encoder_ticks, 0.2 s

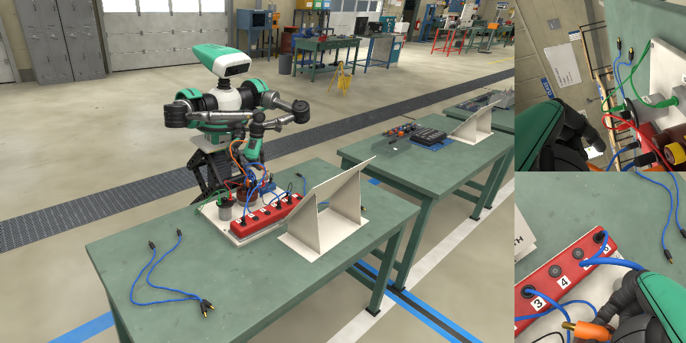R joints 112 40 -99 101 93 -94 134, 485 -119 257, -6 44 -89, 26 -86 -44, 2, tips 15 34 125, 16 58 125, 7 45 63, -11 42 56, -22 42 51. L joints 92 18 -115 140 -5 -75 29, 312 -113 191, 88 -11 -46, 10 99 -5, 15, tips 15 -26 125, 15 -67 125, 7 -44 74, -10 -41 66, -22 -39 60. Torso joints 286. Base. Camera 1427 -936 917, -67 57 -48, 63 78 4
3322,2508,917,3201,3108,976,3578,2,15,34,125,16,58,125,7,45,63,-11,42,56,-22,42,51,3093,2248,738,3640,1988,1193,2384,15,15,-26,125,15,-67,125,7,-44,74,-10,-41,66,-22,-39,60,286,0,0,2048

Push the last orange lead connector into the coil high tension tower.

3346,2559,949,3191,3183,945,3628,1,17,50,120,19,43,120,7,44,63,-11,43,55,-22,42,51,3092,2247,736,3638,1987,1193,2384,15,15,-26,125,15,-67,125,7,-44,74,-10,-41,66,-21,-39,59,287,0,0,2048
